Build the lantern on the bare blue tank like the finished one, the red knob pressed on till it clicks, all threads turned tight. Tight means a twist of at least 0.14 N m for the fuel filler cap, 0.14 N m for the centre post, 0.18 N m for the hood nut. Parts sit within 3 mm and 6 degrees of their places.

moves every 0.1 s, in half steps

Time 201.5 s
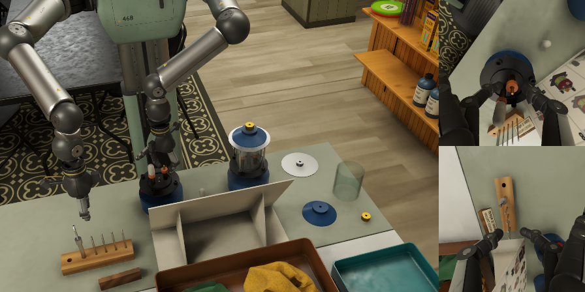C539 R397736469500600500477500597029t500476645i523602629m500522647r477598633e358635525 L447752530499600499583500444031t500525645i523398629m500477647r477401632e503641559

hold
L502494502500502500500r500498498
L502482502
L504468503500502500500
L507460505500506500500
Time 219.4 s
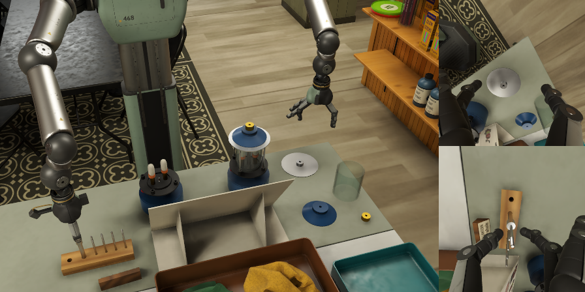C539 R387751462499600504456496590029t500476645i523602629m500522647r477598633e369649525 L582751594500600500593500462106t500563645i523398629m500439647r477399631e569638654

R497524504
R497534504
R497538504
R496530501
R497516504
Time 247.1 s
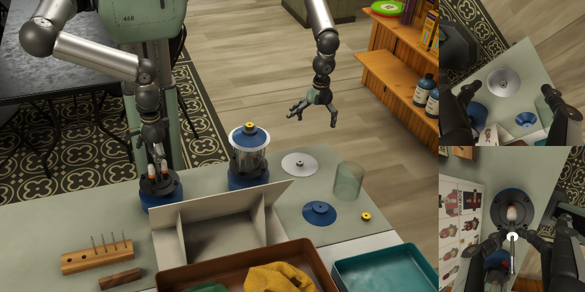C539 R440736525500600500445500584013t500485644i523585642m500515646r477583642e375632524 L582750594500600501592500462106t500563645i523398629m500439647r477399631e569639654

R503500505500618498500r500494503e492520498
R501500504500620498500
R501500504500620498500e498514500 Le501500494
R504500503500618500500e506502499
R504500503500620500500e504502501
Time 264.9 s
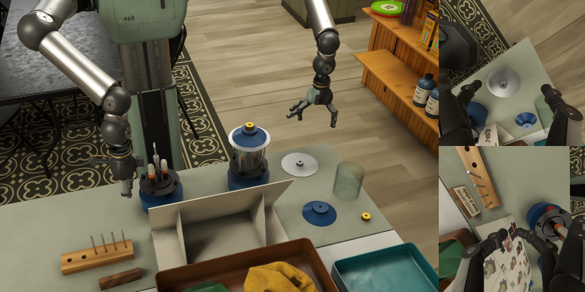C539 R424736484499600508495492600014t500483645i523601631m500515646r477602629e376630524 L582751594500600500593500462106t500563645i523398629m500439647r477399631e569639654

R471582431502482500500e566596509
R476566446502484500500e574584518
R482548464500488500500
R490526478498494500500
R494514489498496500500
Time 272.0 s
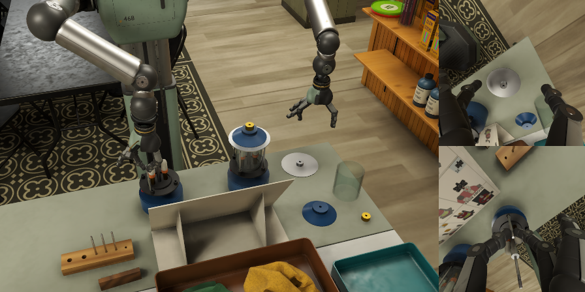C539 R435731508490599504406490533001t500490645i523582643m500509647r477583642e382621526 L582751594500600501593500462106t500563645i523398629m500439647r477399631e569639654

hold
hold
hold
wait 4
R499502504
R498502508500500502500
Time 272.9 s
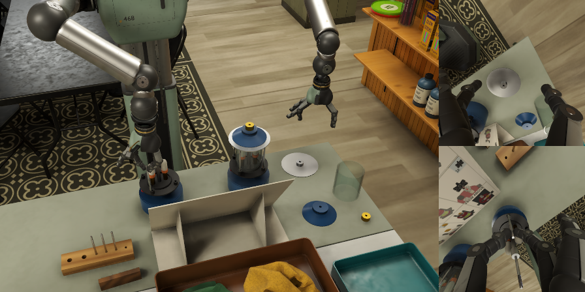C539 R435731509490599504406490533001t500490645i523582643m500509647r477583642e383621526 L582751594500600501593500462106t500563645i523398629m500439647r477399631e569639654

R500502510
R502504511
R502506511
R500506510502500502500
R499508506
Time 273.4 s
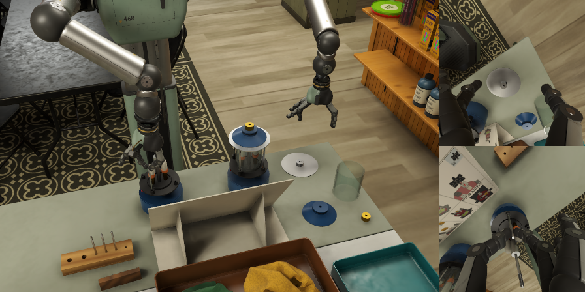C539 R436732511488599505406488533001t500490645i523582643m500509647r477583642e384622526 L582751594500600501593500462106t500563645i523398629m500439647r477399631e569639654

R497510504500500500500
R498512502
R496512501
R498512502
R498512502
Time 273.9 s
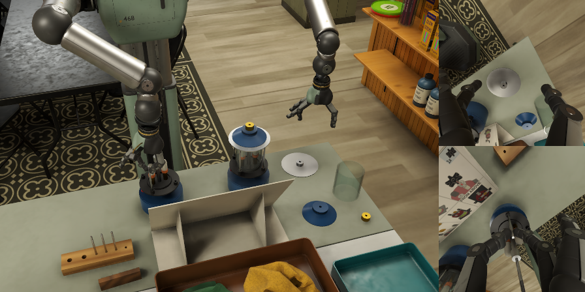C539 R436735511489599505406488533001t500490645i523582643m500509647r477583642e385624526 L582751594500600501592500462106t500563645i523398629m500439647r477399631e569639654

R498512502
R498512502
R498510502
R498508502
R498506502
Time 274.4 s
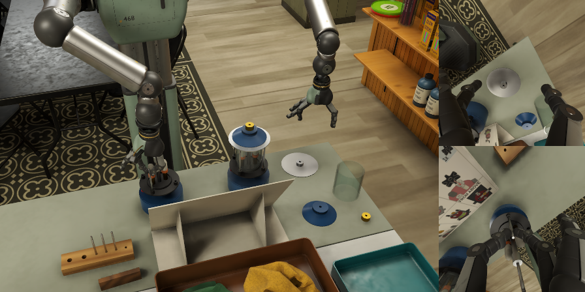C539 R436737511489599504406488533001t500490645i523582643m500509647r477583642e386626526 L582751594500600501593500462106t500563645i523398629m500439647r477399631e569639654

R498500502
hold
hold
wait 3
Rr500499501
R498502502t500503499m500496498
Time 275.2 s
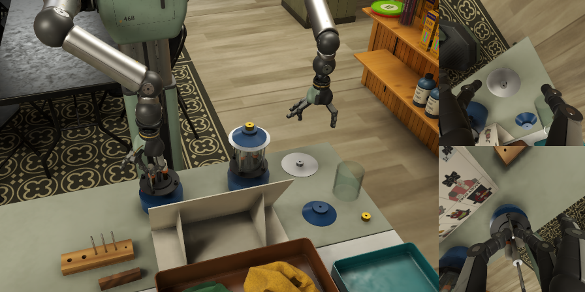C539 R436737511489599504406488533001t500490645i523582643m500509647r477583642e386625526 L582751594500600501592500462106t500563645i523398629m500439647r477399631e569639654

Rt500499500m500500501r500501500
Rm500501500r500500499
Rt500499500
Rt500499500m500501499
Rt500498500r500501500
Rt500493500i500503499m500505500r500503499
Rt500494500i500511494m500505500r500508496
Ri500515491m500504500r500512493
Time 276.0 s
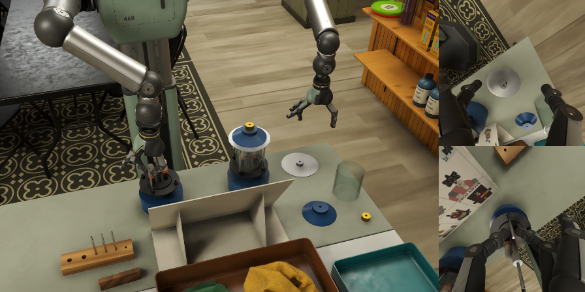C539 R436737511489599504406488533012t500485645i523586641m500514647r477586641e386626526 L582751594500600501593500462106t500563645i523398629m500439647r477399631e569639654

Ri500512491m500501500r500512492
Ri500509493r500511492
Ri500507494r500508493
Rr500506495
hold
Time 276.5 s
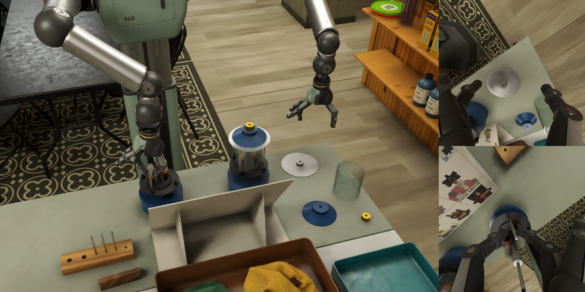C539 R436737511489599504406488533015t500483645i523601631m500515647r477601631e386626526 L582751594500600501593500462106t500563645i523398629m500439647r477399631e569639654

hold
Ri500501499
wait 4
R496492501m500501500
R496478501
R496464499500502500500
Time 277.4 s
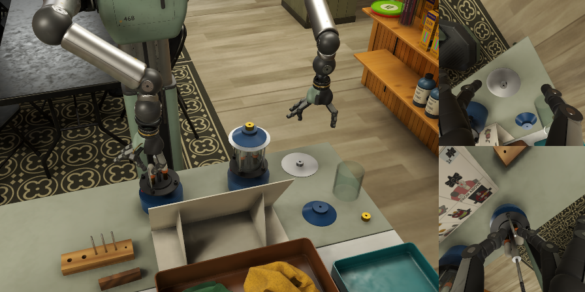C539 R436734511489599504406488533016t500483645i523602629m500516647r477602629e385624526 L582751594500600501593500462106t500563645i523398629m500439647r477399631e569639654

R495454495500504500500
R483466481500514500500
R473490460500528500500
R461516439500542500500
R453534426500552500500
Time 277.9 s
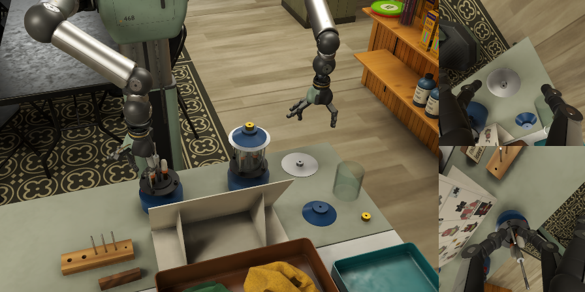C539 R430730501490599507418488555016t500483645i523603629m500516647r477602629e380622526 L582751594500600500593500462106t500563645i523398629m500439647r477399631e569639654

R448548421498556500500
R450554421498556500500
R450556421498556500500
R452554423498556500500
R453554428498552500500
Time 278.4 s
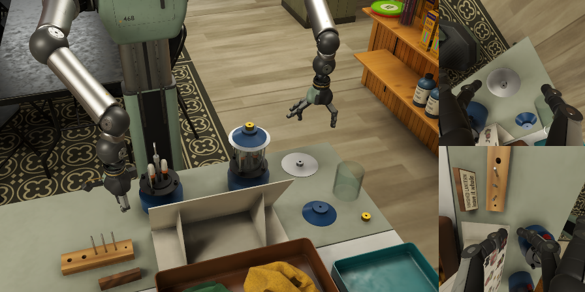C539 R417744479495599511457488589016t500483645i523603629m500516647r477602629e380638525 L582751594500600501593500462106t500563645i523398629m500439647r477399631e569639654

R458550435498546500500
R469538449498536500500
R478524465498526500500
R485514481496514499500
R491506492498506500500
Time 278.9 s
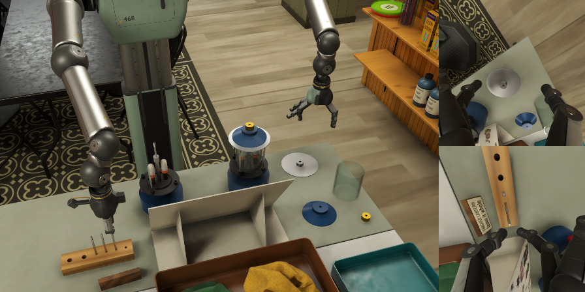C539 R411752468498599511480489597016t500483645i523603629m500516647r477602629e389652528 L582751594500600501593500462106t500563645i523398629m500439647r477399631e569639654

R492504498498504500500
hold
R496500501
hold
hold
hold
